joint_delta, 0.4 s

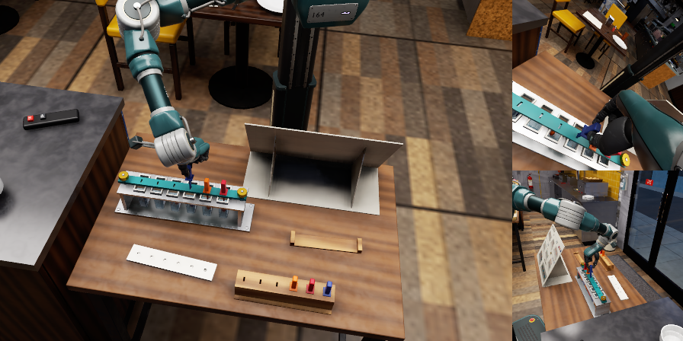R joints 77 71 -104 85 -71 95 31, 360 -410 187, -2 1 -100, -94 35 2, 4, tips 16 32 124, 16 58 126, 7 45 63, -10 42 56, -22 42 51. Torso joints 881. Base. Camera 1171 -408 1099, -64 14 -75, 18 98 4

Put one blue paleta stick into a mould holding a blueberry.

R492495499494499492496496t501511496i502488496m500500500r500499501l500500500
